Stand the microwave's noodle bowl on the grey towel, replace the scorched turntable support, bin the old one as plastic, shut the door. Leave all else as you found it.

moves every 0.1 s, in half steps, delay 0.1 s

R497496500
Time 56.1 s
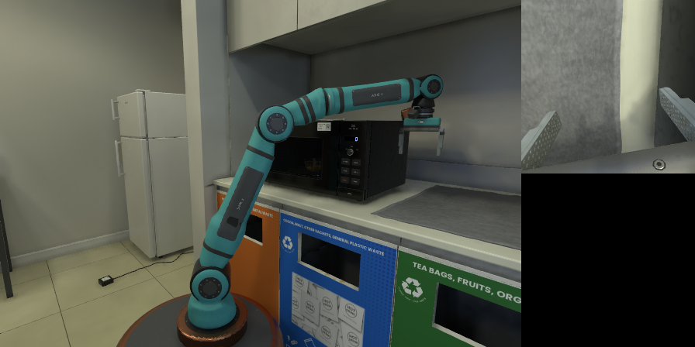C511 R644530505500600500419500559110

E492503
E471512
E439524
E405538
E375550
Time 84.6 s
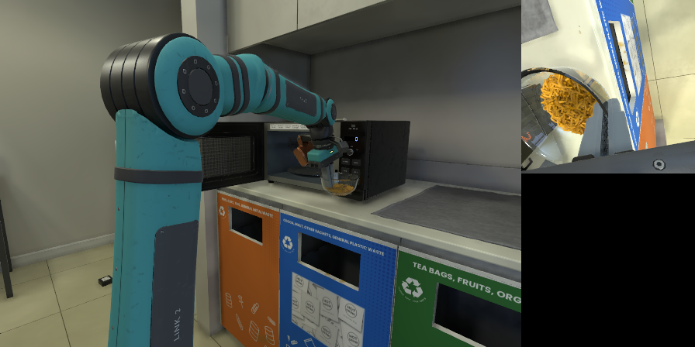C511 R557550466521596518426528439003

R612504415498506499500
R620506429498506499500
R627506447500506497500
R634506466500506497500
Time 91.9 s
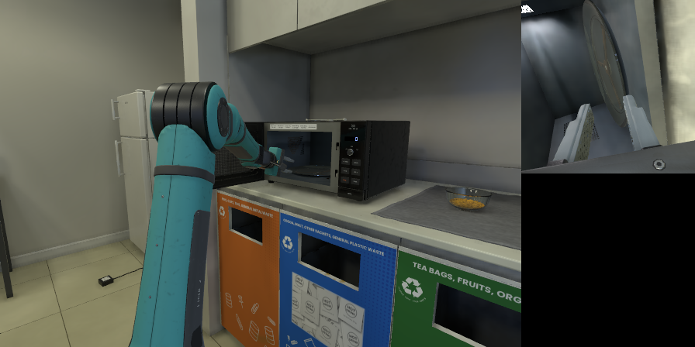C511 R532546547569528567480596480034

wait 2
R510508507
R520522517
R533540530500500503500
R538548535499500504500
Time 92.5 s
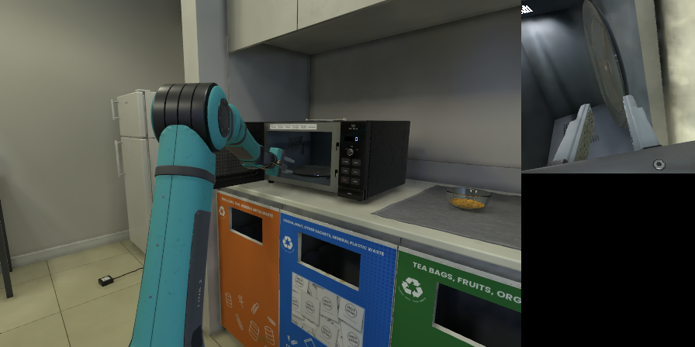C511 R533547548569528567480596481034

R538540535497500503500
R535530530497500503500
R532514528
R529506525499498501500
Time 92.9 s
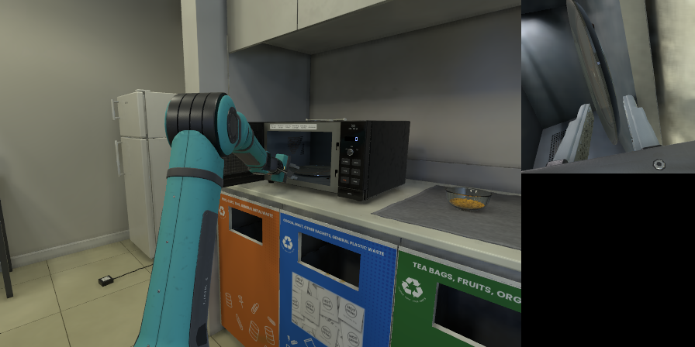C511 R540555554569530566479595479034

R527502524
R530500526
R528500525
R530500527
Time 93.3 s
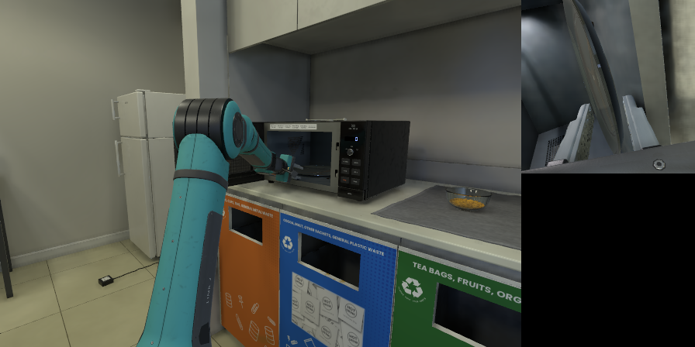C511 R544556558568531567478595478034

R530500527
R530500527
R530500527
R527500524
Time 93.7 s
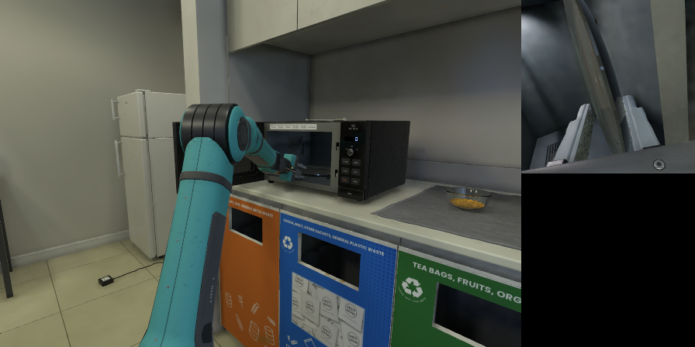C511 R548555562568531567478595478034

hold
R516498510504502496500
R507494501511502489500
R501490496520502480500
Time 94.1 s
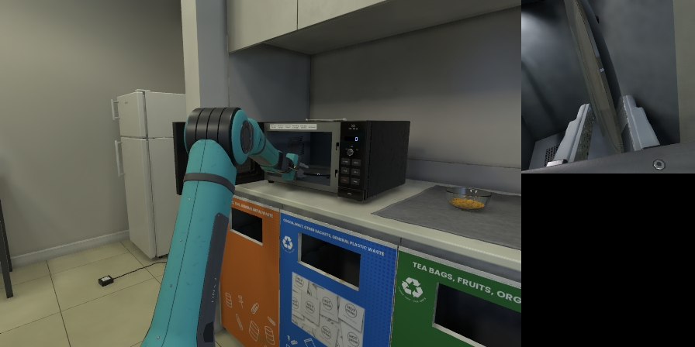C511 R550555565568531567478595478035

R496484490524500476500
R493480490524500476500
R490480490517500483500
R493484493
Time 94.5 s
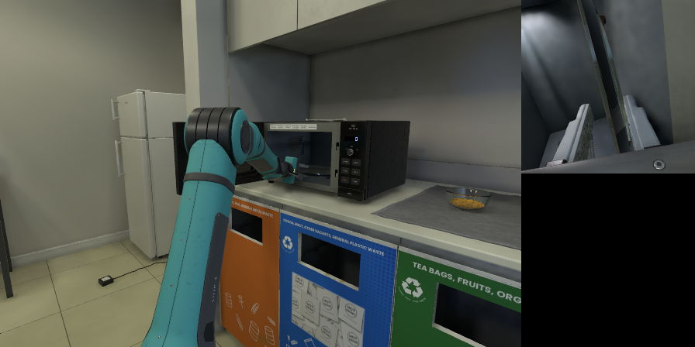C511 R551555564571516569489599489035

hold
hold
hold
R499494496500500500465
hold
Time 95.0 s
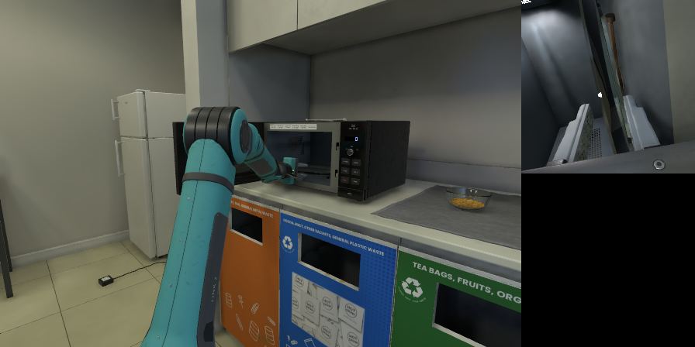C511 R550553564571510569493599493035

hold
hold
R500492497503500497500
R501490499507500493500
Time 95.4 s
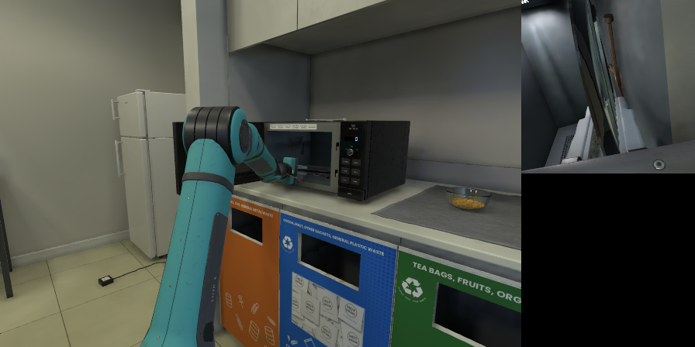C511 R550553564571512569492599491018

R501486499511500489500
R497482497517500483500
R489480489520500480500
R465484465517500483500
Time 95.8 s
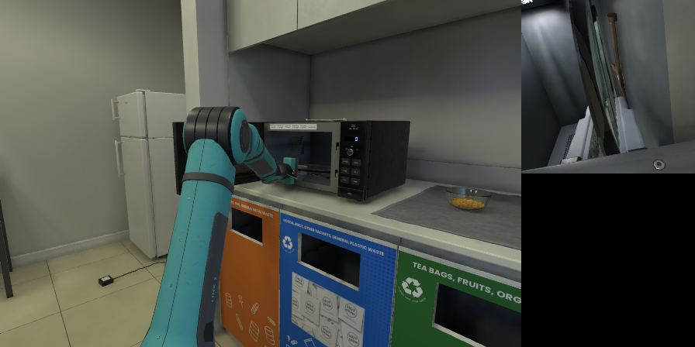C511 R550553564571508570495600495018

R438488438
R419488411
R403490405
R393490410
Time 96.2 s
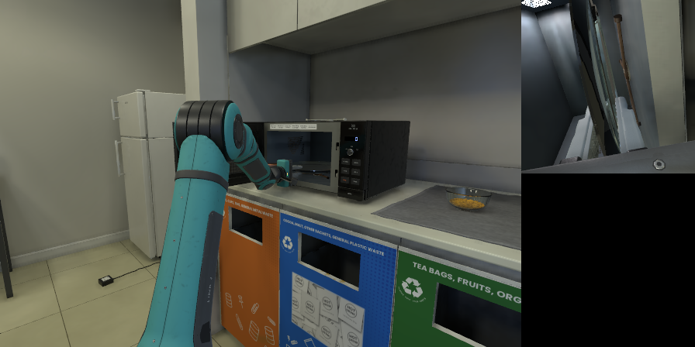C511 R542552556572500570500600500018

R400492400
R403490396
R403492396504502495500
R405494394505504496500
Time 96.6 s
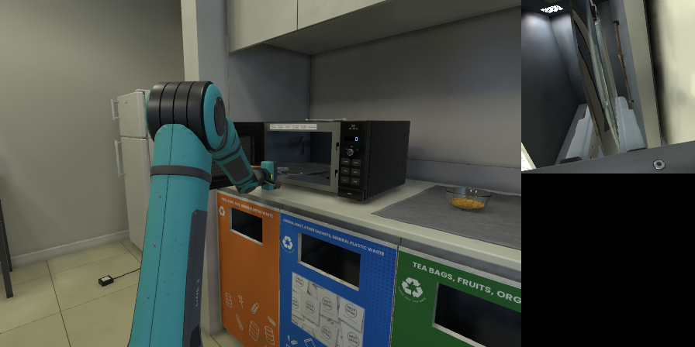C511 R525551539572500570500600500018

R411494389505506496500
R398496401504508494500
R428496378504510494500
R435498372505514494500
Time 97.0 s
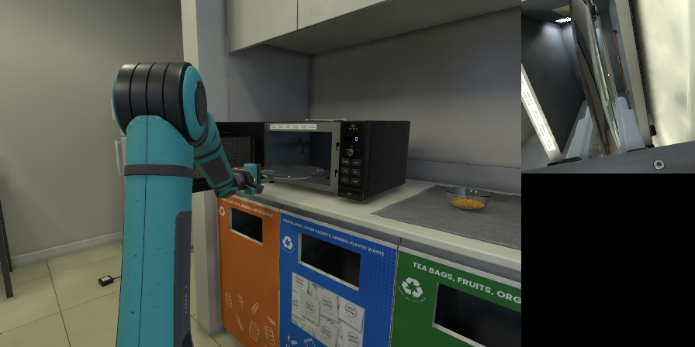C511 R510551521574500567500600500018

R443498368505516495500
R461498361504520495500
R479500357503520495500
R487504359504522495500
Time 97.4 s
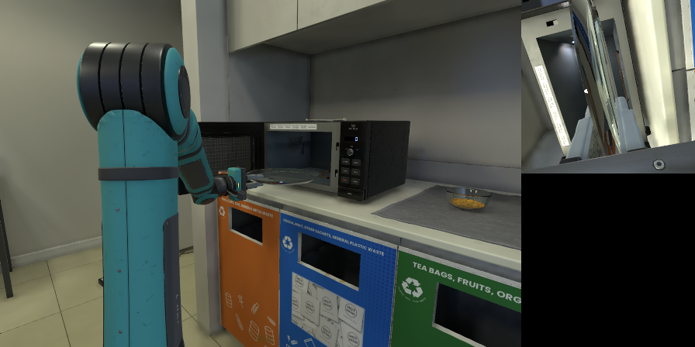C511 R500552500580500560500600500018

R536506361504522495500
R533510360502522493500
R585510381504520495500
R590510382502520494500
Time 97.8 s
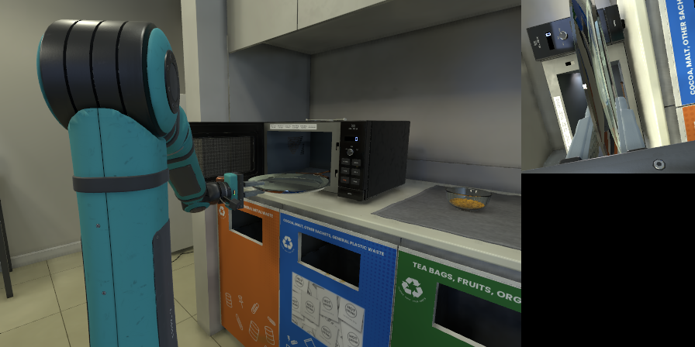C511 R503554477587500549500600500018

R604510393503520494500
R605510394502520494500
R607512398502518493500
R614512403502518494500
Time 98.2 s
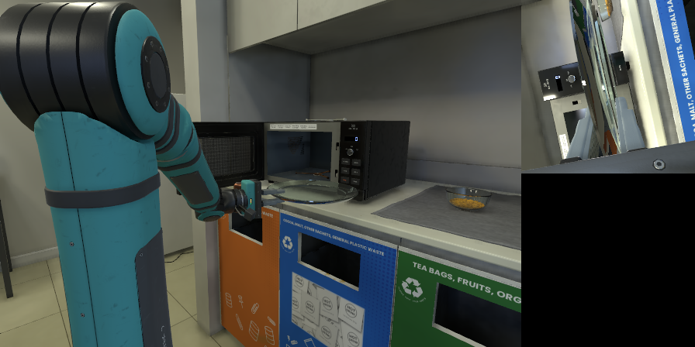C511 R520556459592500539500600500018

R615512408502520494500
R623512422501518494500
R628512436502518494500
R637512462503514493500
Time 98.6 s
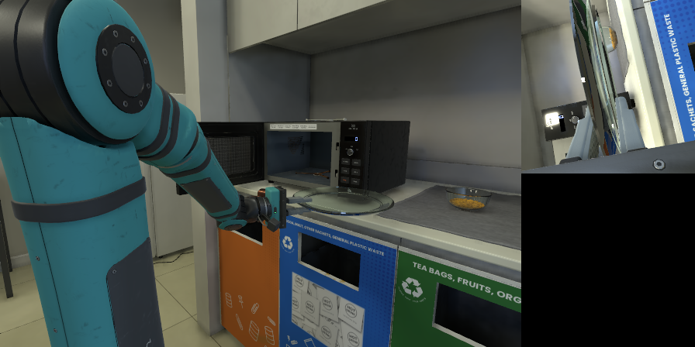C511 R539559444596500529500600500018

R640512472503514494500
R642512492502514494500
R639512499500512494500
R625518497501510494500
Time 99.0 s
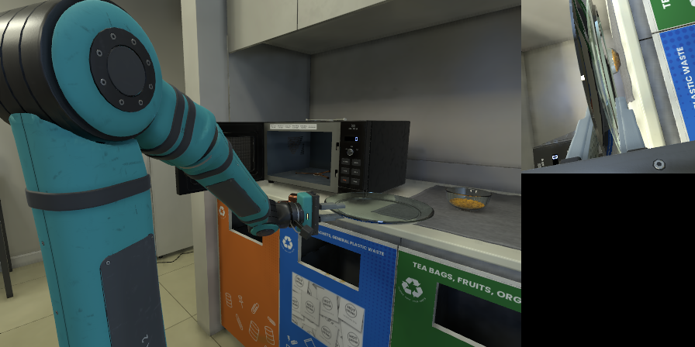C511 R561562439598500522500600500018

R606526505500508496500
R568532517501506497500
R538532501500504497500
R514522499
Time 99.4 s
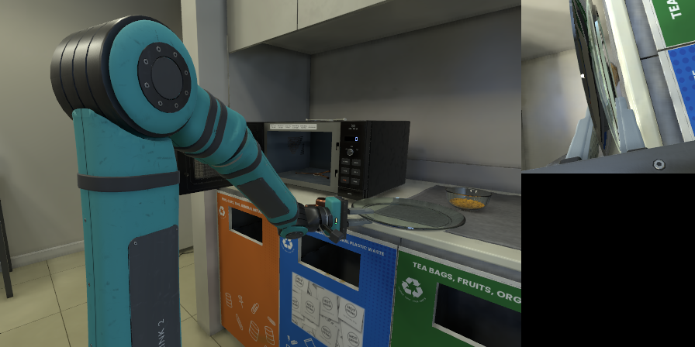C511 R580567440599501517499600500018

R504508498
hold
hold
hold
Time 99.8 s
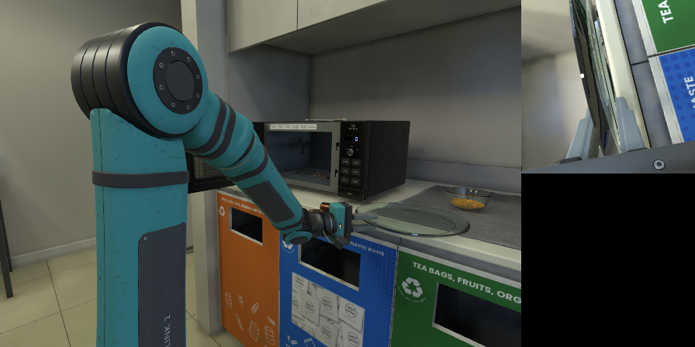C511 R582570440599501516499600500018

R498498500500500496516
hold
hold
R500498497
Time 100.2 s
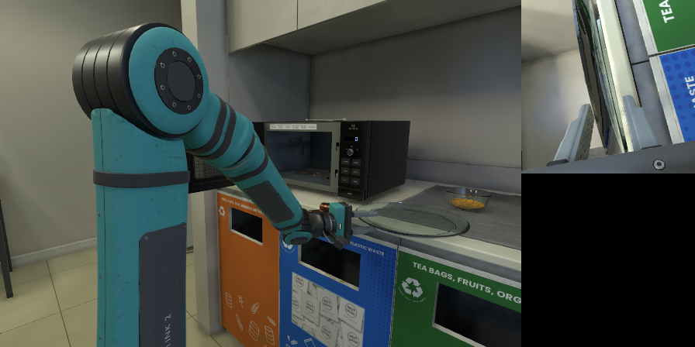C511 R582570440599500517500600500034

R496498497
R480498495
R459498491
R433498489
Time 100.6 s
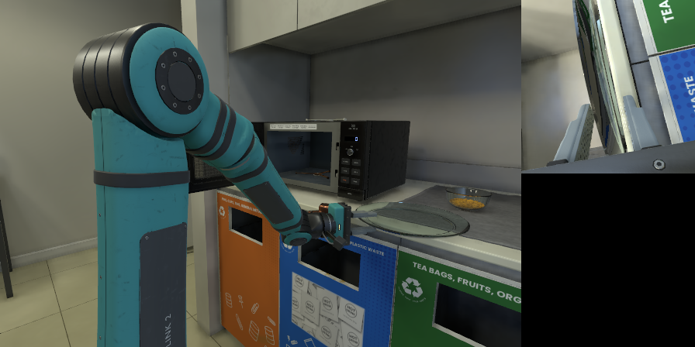C511 R580570440599499516501600500034

R415494492502500504500
R402482509510496510500
R394472531516492521500
R392460559525490528500
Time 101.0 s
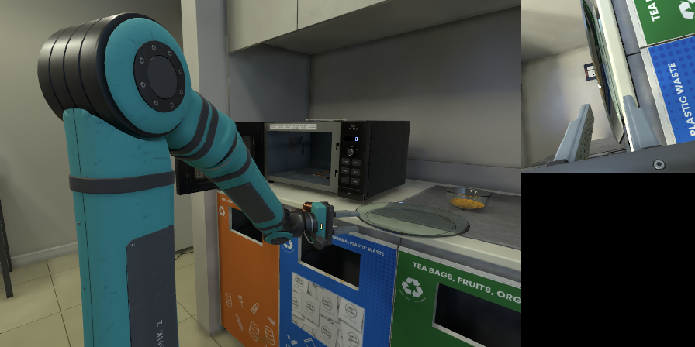C511 R567569440598502517498600503034

R390454566526488534500
R393448575528486536500
R396448578530486537500
R403450583532488538500
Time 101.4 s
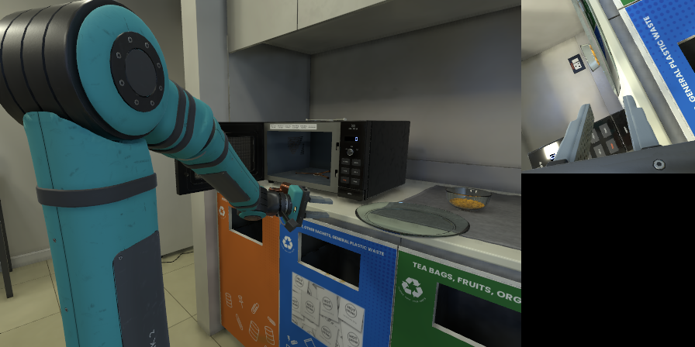C511 R549562450595517525479596516034

R411454588532490539500
R426462594532494539500
R439466598533496538500
R453472605533500538500
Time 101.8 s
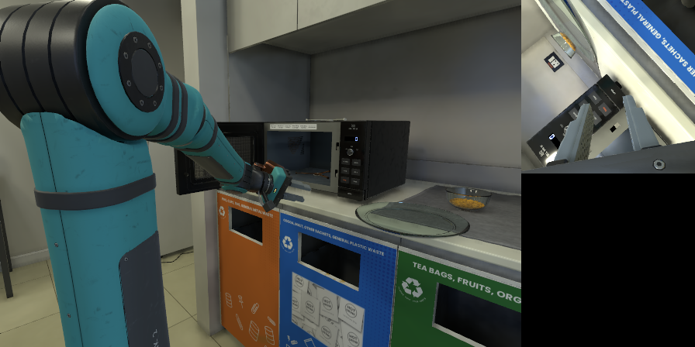C511 R534555465589532534458585531034

R465474606535502536500
R474478608532504536500
R478482608533504535500
R481482610533506535500
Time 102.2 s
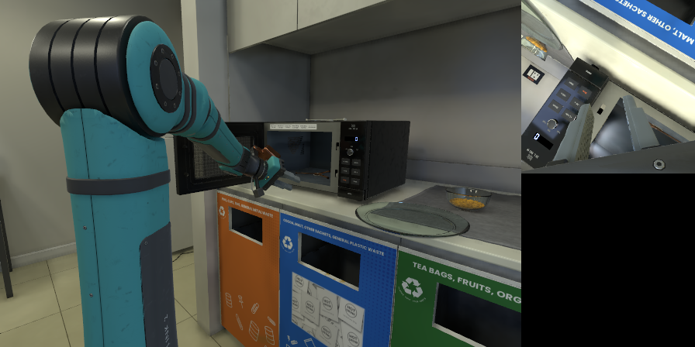C511 R528551483581543539442567547034

R482482610533506535500
R484482612532506535500
R486482615533506535500
R494484623533506535500
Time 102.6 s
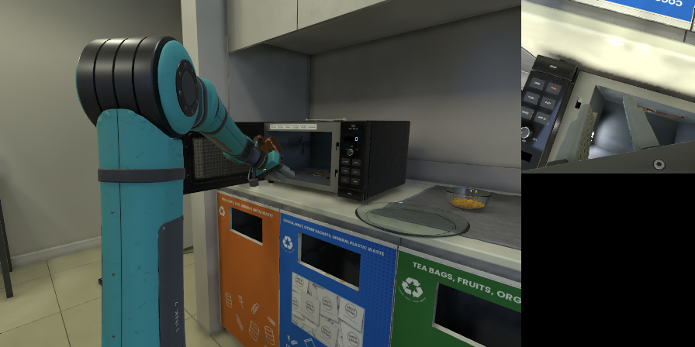C511 R525549502573551545433544560034

R503488629534506534500
R518494635530506532500
R531500635526504528500
R544506633522504523500
